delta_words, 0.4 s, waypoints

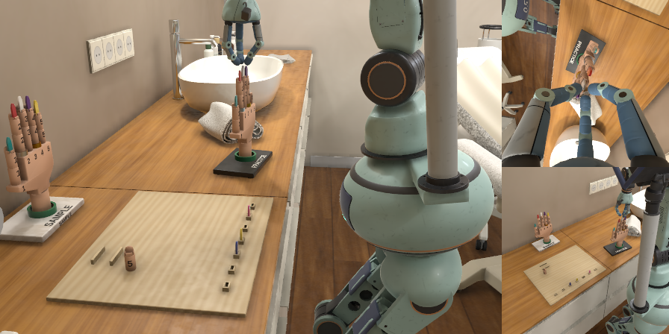R -25 198 1257, -1 100 0, -93 -1 37, 12, tips 0 -15 146, 12 7 146, -12 7 146. Base. Camera 482, 0 36 93, 100 1 0

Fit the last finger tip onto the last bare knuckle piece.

R up 10 tipaway 0 open 1t500500500i500500500m499500500 B500500500
